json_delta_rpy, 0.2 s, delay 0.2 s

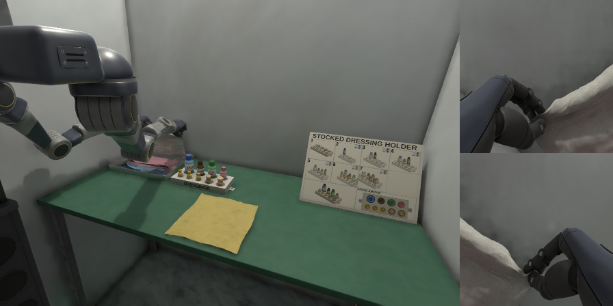R 790 45 155, 58 7 -81, 81 5 59, 0, tips 13 41 123, 25 49 125, 6 58 123, -10 43 56, -22 42 51. L 788 240 156, 59 0 -81, -81 1 -59, 0, tips 15 -41 122, 23 -56 124, 6 -55 124, -10 -43 56, -22 -42 51. Base. Camera -319 -621 541, 89 29 -36, 32 -95 3

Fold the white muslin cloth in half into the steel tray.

{"right": {"position": {"x": 0.0, "y": -0.3, "z": -0.5}}}
